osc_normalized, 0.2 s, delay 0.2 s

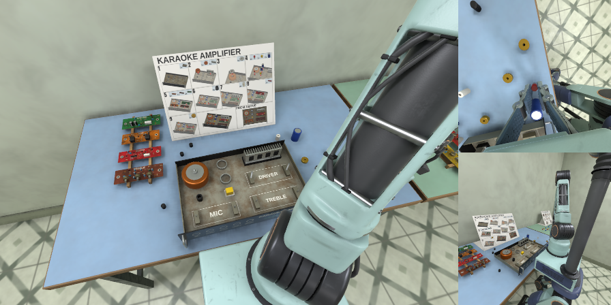R 182 -307 43, 0 1 -100, -100 -3 0, 15. Base. Camera -8 120 644, 58 -12 -81, -21 -98 0

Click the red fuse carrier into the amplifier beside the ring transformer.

[0.014, 0.003, 0.079, 0.000, 0.001, 0.015, 1.00, 0.000, 0.000, 0.000]
